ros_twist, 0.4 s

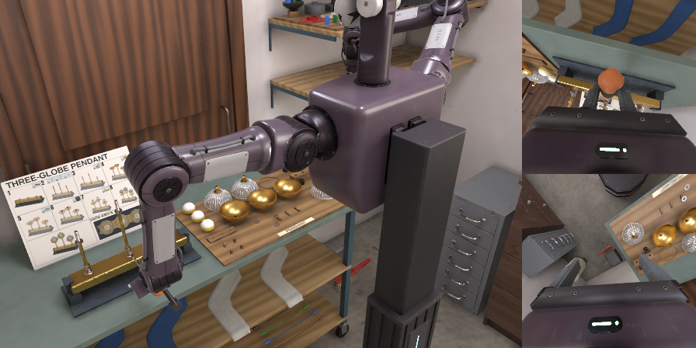R 424 -368 365, -7 -3 -100, 48 88 -6, 110. L 350 499 98, 71 -12 -69, 0 98 -18, 33. Base. Camera -572 752 933, 72 -50 -49, -59 -81 -4

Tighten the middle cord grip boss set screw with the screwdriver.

right_twist: {linear: {x: 0.000, y: -0.001, z: 0.000}, angular: {x: 0.00, y: 0.00, z: 0.00}}
right_gripper: {position: 0.110}
left_twist: {linear: {x: 0.003, y: -0.003, z: -0.003}, angular: {x: 0.83, y: 0.00, z: 0.00}}
left_gripper: {position: 0.000}
cmd_vel: {linear: {x: 0.000, y: 0.000}, angular: {z: 0.002}}
